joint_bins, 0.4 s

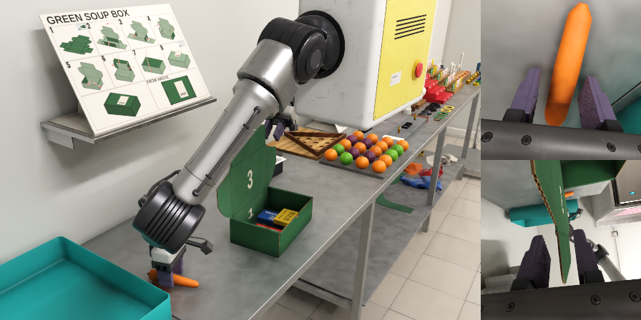R joints 52 60 -85 112 111 -44 -72, 381 -174 264, -13 75 -64, -99 -17 0, 30. L joints 10 49 -54 95 39 -64 65, 328 325 24, 0 0 -100, -39 92 0, 46. Torso joints 622. Base. Camera -441 942 763, 60 -70 -39, -76 -65 0

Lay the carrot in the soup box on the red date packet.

128 128 128 128 128 128 128 81 128 126 128 124 127 130 127 115 128 128 128 128
